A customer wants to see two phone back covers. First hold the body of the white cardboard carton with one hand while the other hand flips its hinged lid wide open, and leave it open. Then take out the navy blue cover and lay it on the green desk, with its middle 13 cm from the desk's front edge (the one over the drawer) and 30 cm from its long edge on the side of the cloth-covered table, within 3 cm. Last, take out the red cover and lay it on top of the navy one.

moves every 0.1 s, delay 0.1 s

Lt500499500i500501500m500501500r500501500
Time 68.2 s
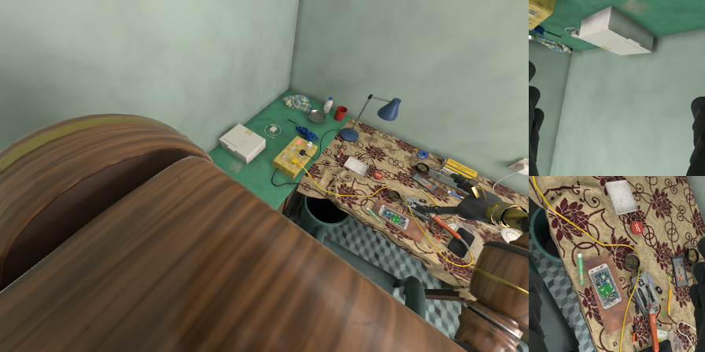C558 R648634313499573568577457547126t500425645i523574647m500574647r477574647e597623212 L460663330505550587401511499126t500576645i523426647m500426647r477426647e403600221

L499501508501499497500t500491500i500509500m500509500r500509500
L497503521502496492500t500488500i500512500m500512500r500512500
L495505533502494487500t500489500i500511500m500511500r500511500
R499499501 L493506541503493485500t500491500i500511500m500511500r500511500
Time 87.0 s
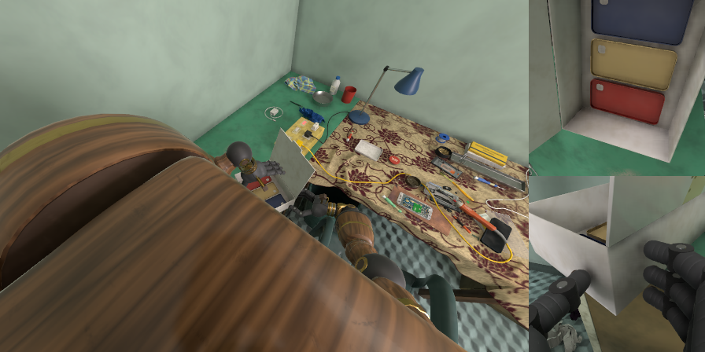C559 R534684331406515532532500595050t500466645i523533646m500533646r477533646e566618253 L497658340525596514415529455126t500595632i523405634m500405634r477405634e411625288

R519499504501502497500t500478500i500521500m500521500r500521500 L517515484496500508500t500488508i500509506m500510507r500511507
R521498505502502496500 L517516484495501508500t500495504m500506504r500506504
R522495507503502496500 L515515485496501507500t500492504i500506503m500506503r500505503
R522494508503502496500 L513512486497500506500t500496502i500505503m500505503r500504502
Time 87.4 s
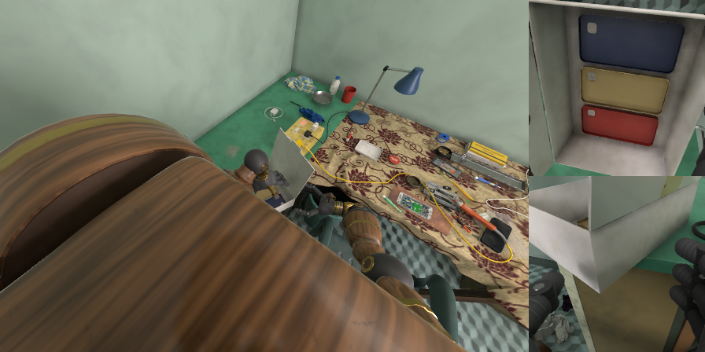C558 R542684333408518534534496594096t500443645i523556646m500556647r477556647e569617254 L504665333515599507413516454126t500585639i523416641m500416641r477416641e437637272

R520494508503502496500 L511509489497500506500t500495503i500505503m500505503r500504503
R513496505502501497500 L507506493t500499501
Lt500498501r500503502
Lt500492503i500505502m500505502r500504501
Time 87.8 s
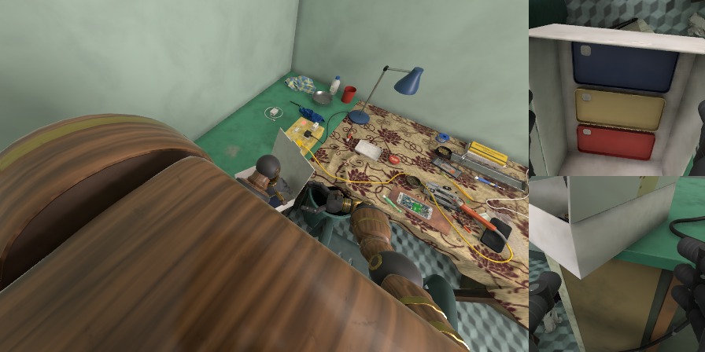C558 R549682336410521537536491593098t500441645i523557646m500557647r477557647e572615255 L507669329508600504412509454126t500581642i523421644m500421644r477420643e452638263

Lt500501499i500500501m500499500r500501500
R500500500 Lt500500501i500501501m500500501r500501501
Lt500494502i500504501m500503501r500504502
Lt500501500i500500499m500501500r500500501
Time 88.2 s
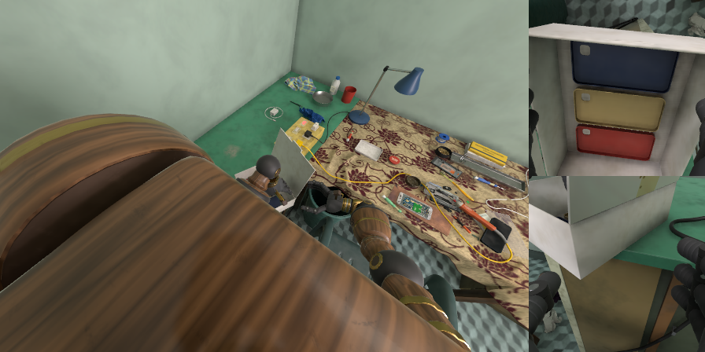C558 R549682336410521537536491593099t500441645i523557646m500557647r477557647e573614255 L508669329508600504412509454126t500579643i523422645m500421644r477422644e453638262

L499500500i500499499m500500499
Li500497499r500498499
hold
Lm500499500
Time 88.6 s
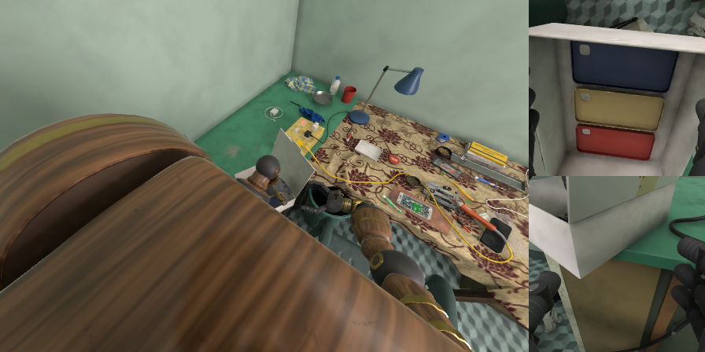C558 R549682336410521537536491593099t500441645i523557646m500557647r477557647e574614255 L507669329508600504412509454126t500580643i523422644m500423644r477423645e453638262

hold
L500503500500500501500t500502499i500498499m500498499r500497499
L500514499499500502500
L500524499499500502500r500498499
L500530500499500502500
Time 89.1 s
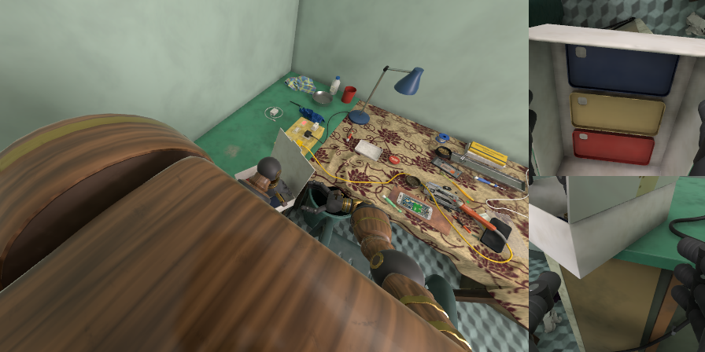C558 R549682336410521537536491593099t500441645i523557646m500557647r477557647e574614255 L507673329506600503412507454126t500581642i523421644m500421643r477420644e453638262

L500531500499500502500
L500528499499500502500
L500524499
L501519500500500501500
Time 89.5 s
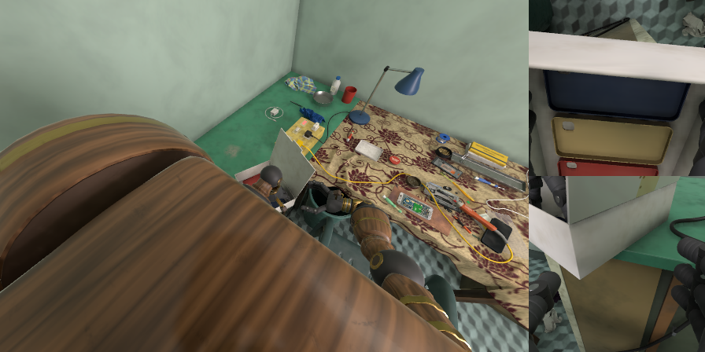C558 R550682336410522537536491593099t500441645i523557646m500557647r477557647e574614255 L508686329503600501411503454126t500581642i523420643m500420643r477420643e453638261

L501513500
L501506500
hold
hold
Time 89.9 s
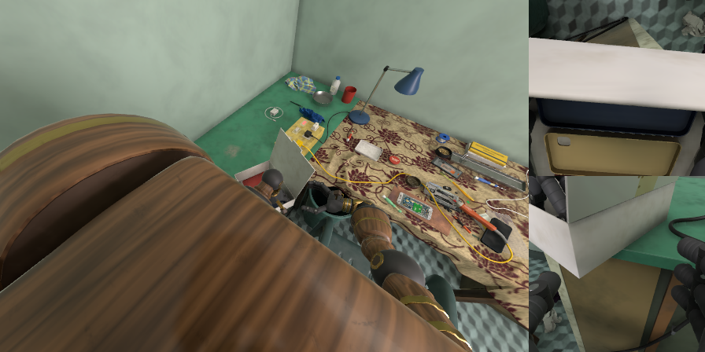C558 R550682336410521537536491593099t500441645i523557646m500557647r477557647e574614255 L508690329502600501411502454126t500583641i523420643m500420643r477420643e454638261

Lt500495503i500502501r500502501
L498501499500500499500t500492504i500505503m500503502r500506503
hold
L499502499i500505503
Li500505502m500504502r500505502
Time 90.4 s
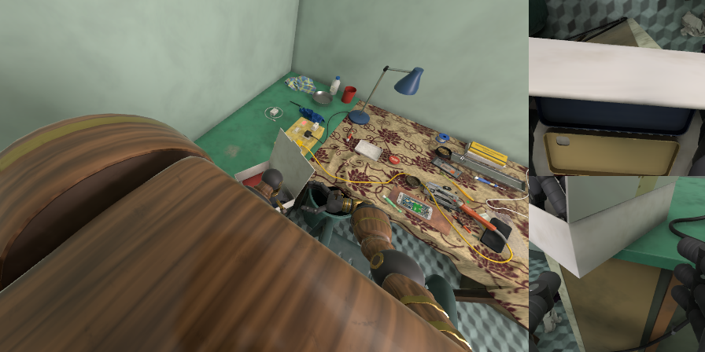C558 R550682336410521537536491593099t500441645i523557646m500557647r477557647e574614255 L507690329501600501411502454126t500581642i523422645m500422644r477423645e453638261

Lm500504502
Lt500499500m500504502
Lt500497501i500502501m500499500r500501500
Lt500493504i500504502m500501501r500502501
Lt500488506i500507503m500504502r500504502
Lt500487506m500505502r500505503
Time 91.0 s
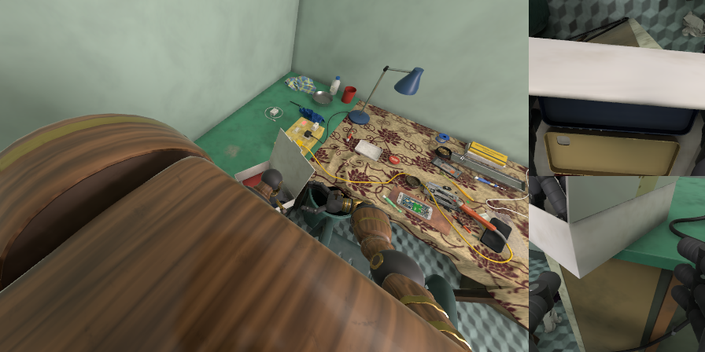C558 R549682336410521537536491593099t500441645i523557646m500557647r477557647e574614255 L508690329502600501411503454126t500582641i523424646m500424645r477425645e453638261

Lt500487505i500508502m500506502r500506502
Lr500506502
Lt500488505
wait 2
L500499500
L500493500500500499500
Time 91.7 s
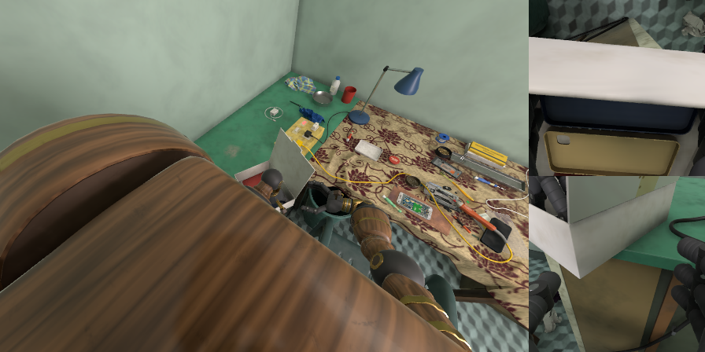C558 R549682336410521537536491593099t500441645i523557646m500557647r477557647e574614255 L507690329502600501411502454126t500580643i523427646m500426646r477426647e453638261

L501483500501500498500
L501474500501500498500t500490504
L500467500501500497500i500507502
L500462500502500496500
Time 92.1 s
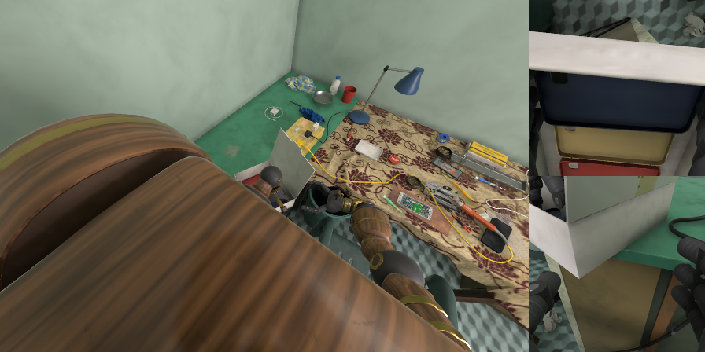C558 R549682336410521537536491593099t500441645i523557646m500557647r477557647e573614255 L508683329504600502411504454126t500579643i523427646m500426646r477427647e453638261

L500464500502500496500
L499468500502500496500
L499479500
L500492499500500499500
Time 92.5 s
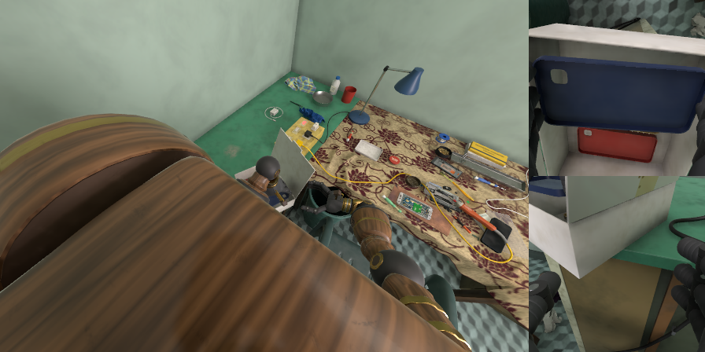C558 R549682336410521537536491593099t500441645i523557646m500557647r477557647e573614255 L508668329510599505412512454126t500579643i523427646m500426646r477427647e452638262

Lt500491504m500503501r500504501
R499499500 L500500500
L499499500
R500500500 L493499508502502501500i500506502
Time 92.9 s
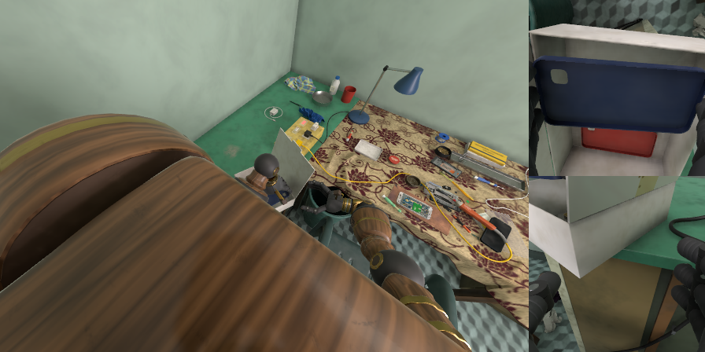C558 R549682336410521537536491593099t500441645i523557646m500557647r477557647e573614255 L508666329511599505412512454126t500579643i523427646m500426646r477427646e452638262

R500500500 L485500519503504503500t500492503m500502501
L478500527504505505500r500503501
L472500532504506506500t500493503
L470499535504507507500t500492503
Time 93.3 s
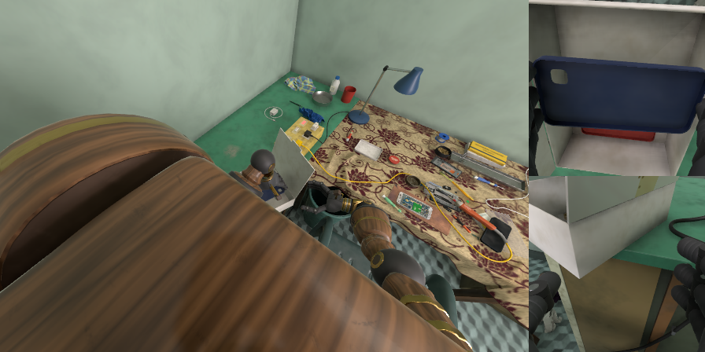C558 R549682336410521537536491593099t500441645i523557646m500557647r477557647e573614255 L502666336507599509409510459126t500579643i523427646m500426646r477426646e444638271

L469499537503506508500m500503501
L468499538502504507500
R501500500 L468499539502503507500t500492504i500507502r500504502
L468499539501502506500t500493503i500506502m500502501r500503501
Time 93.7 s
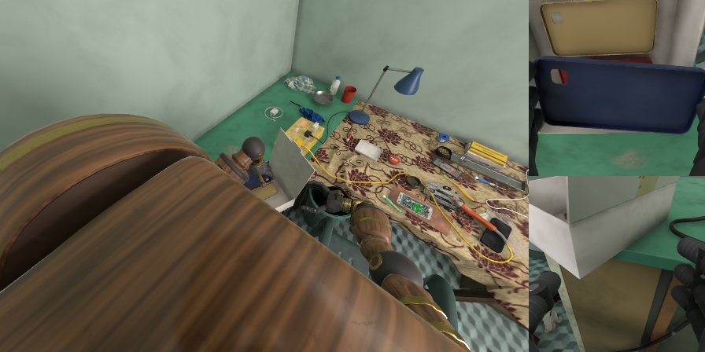C558 R549682336410522537536491593099t500441645i523557646m500557647r477557647e573615255 L488665352497599513406502467126t500579643i523427646m500426646r477426646e427632291

L468499539500501505500t500494503
L468502538499499504500t500493503r500503501
L468507537498496502500t500492503
L470516535497493499500
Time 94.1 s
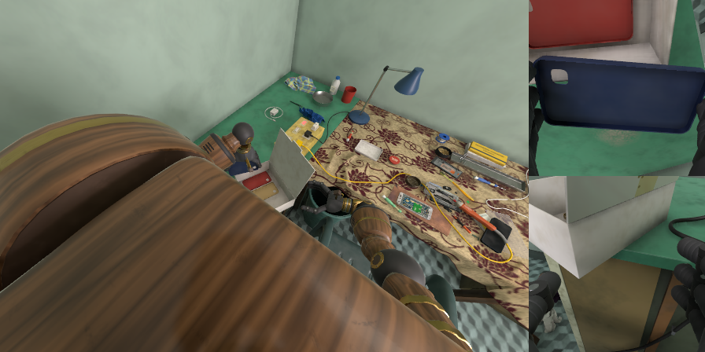C558 R550682336410521537536491593099t500441645i523557646m500557647r477557647e574614255 L474666370489599513405494468126t500580643i523427646m500426647r477427646e416621307

L473526532496490496500t500492504i500507503r500504502
L479531524496489493500t500491504i500508503m500503501
L486533516496489492500r500505502
L490531510497491493500
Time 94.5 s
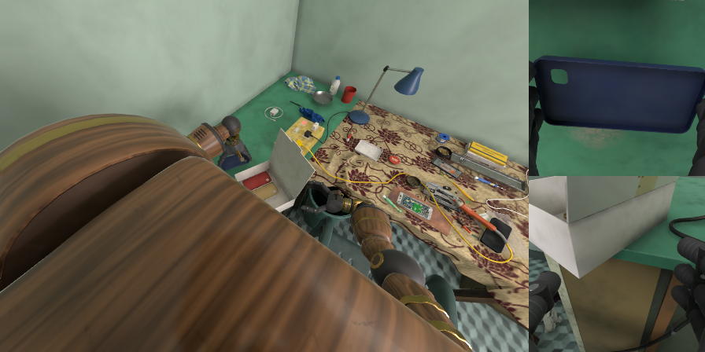C558 R550682336410522537536491593099t500441645i523557646m500557647r477557647e574614255 L463676383493600506410496456126t500579643i523427646m500426647r477426647e411615315

L493528507498493494500
L495522505499495496500
L496517504500498498500
L498510502
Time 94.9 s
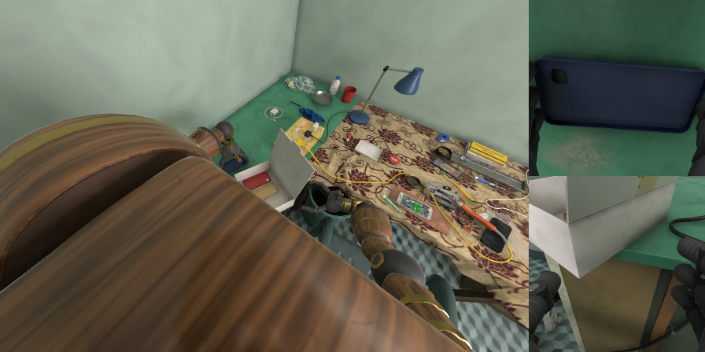C558 R549682336410522537536491593099t500441645i523557646m500557647r477557647e574614255 L459689387502600501416502446126t500579643i523427646m500426647r477427647e413616315

hold
hold
L499502500
Lt500491504i500507502r500503501
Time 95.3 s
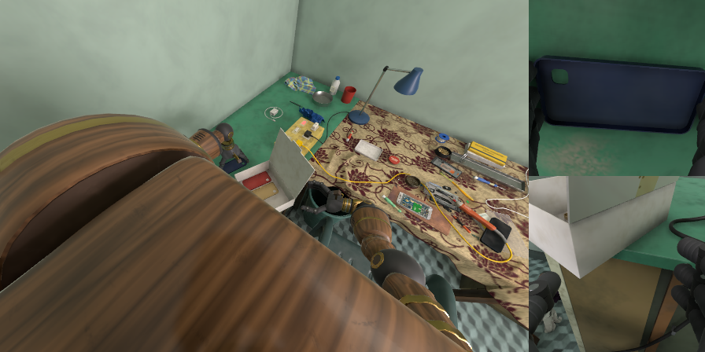C558 R549682336410521537536490593099t500441645i523557646m500557647r477557647e574614256 L459691388502600501416502446126t500580643i523427646m500426647r477427647e414617315

L499503500t500496502i500503501m500501501r500501501
Lt500501500i500499500m500499500r500499500
Lt500502499i500498500m500498499r500498499
L500501499t500503498i500497499m500497498r500497498
L500494498500501500500
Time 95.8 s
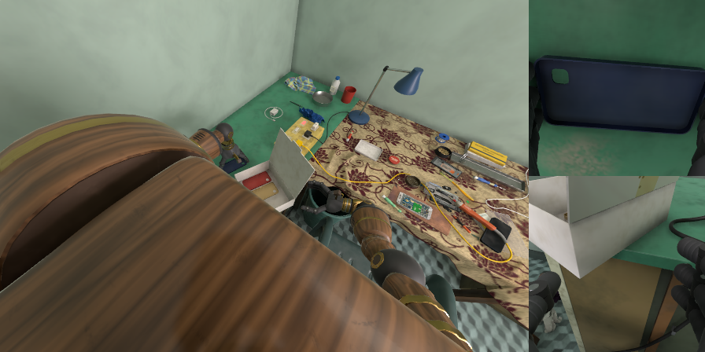C558 R549682336410521537536491593099t500441645i523557646m500557647r477557647e574614256 L459691388502600502416502446126t500582642i523426646m500425647r477426647e414617315

L501485498500501501500
L502474498501503503500t500499500i500498499
L503466498502504505500t500498501r500499500
L506462495502506507500t500497502
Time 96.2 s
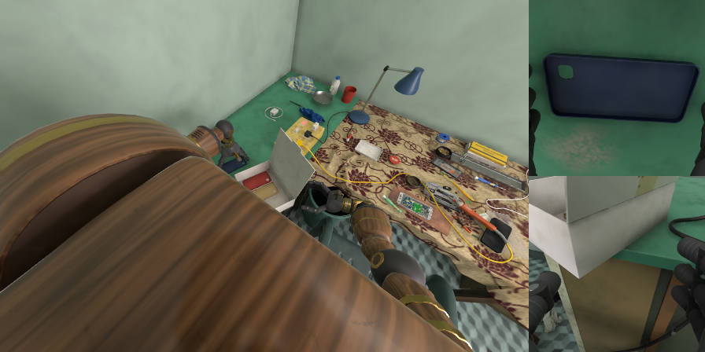C558 R550682336410521537536491593099t500441645i523557646m500557647r477557647e574614255 L459685387500600502415501448126t500583641i523424645m500423645r477423645e412614316

L512459490502507507500
L522466482502506504500t500498501
L531479474501504500500
L537492469499502497500
